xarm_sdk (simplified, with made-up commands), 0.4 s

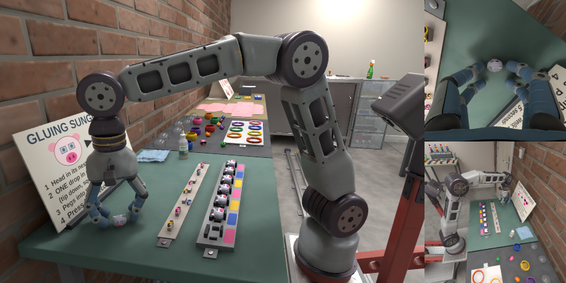R 793 242 17, 1 -2 -100, 87 50 0, 38, tips 18 -27 147, 18 27 147, -18 26 147, -18 -26 146. Camera 522 652 332, 17 -93 -32, -98 -18 1
arm.set_servo_cartesian([792.5, 242.2, 17.4, -179.9, 1.4, 119.9])
arm.set_gripper_position(254)
arm.move_thumb(18.4, -26.7, 146.7)
arm.move_index(18.4, 27.0, 146.8)
arm.move_middle(-18.4, 26.1, 146.5)
arm.move_ring(-18.4, -26.3, 146.2)

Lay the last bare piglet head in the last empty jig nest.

arm.set_servo_cartesian([792.2, 242.6, 39.8, -184.0, -1.3, 116.9])
arm.set_gripper_position(257)
arm.move_thumb(18.4, -26.5, 146.7)
arm.move_index(18.4, 27.1, 146.8)
arm.move_middle(-18.4, 26.6, 146.6)
arm.move_ring(-18.4, -26.8, 146.2)
